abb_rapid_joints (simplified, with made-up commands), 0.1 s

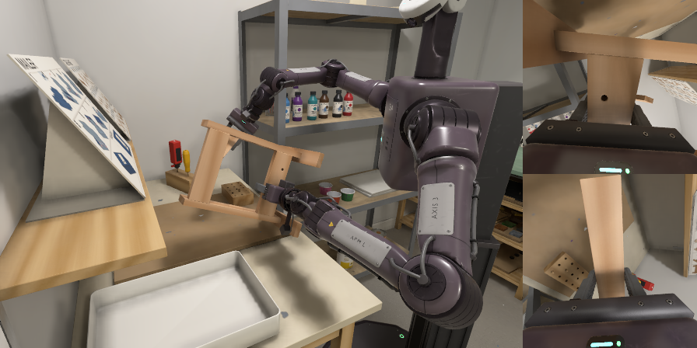R joints 112 41 -107 95 -60 -13 47, 662 -167 287, 63 7 -77, 77 7 64, 49. L joints 7 52 -44 125 -1 -8 16, 471 14 191, 65 -74 -14, 72 56 41, 59. Torso joints 739. Base. Camera 294 861 574, 21 -91 -36, -97 -22 -1
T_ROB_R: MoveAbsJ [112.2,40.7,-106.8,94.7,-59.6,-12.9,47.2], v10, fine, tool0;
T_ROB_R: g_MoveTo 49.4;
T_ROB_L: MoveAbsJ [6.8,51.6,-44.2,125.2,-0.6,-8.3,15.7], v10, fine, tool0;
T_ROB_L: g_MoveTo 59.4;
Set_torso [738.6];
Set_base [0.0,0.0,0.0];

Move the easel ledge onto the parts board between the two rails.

T_ROB_R: MoveAbsJ [116.8,39.8,-104.0,92.7,-64.6,-9.3,46.9], v400, fine, tool0;
T_ROB_R: g_MoveTo 39.7;
T_ROB_L: MoveAbsJ [10.7,50.7,-47.0,126.9,-1.9,-15.9,3.3], v200, fine, tool0;
T_ROB_L: g_MoveTo 49.4;
Set_base [0.2,0.0,0.0];
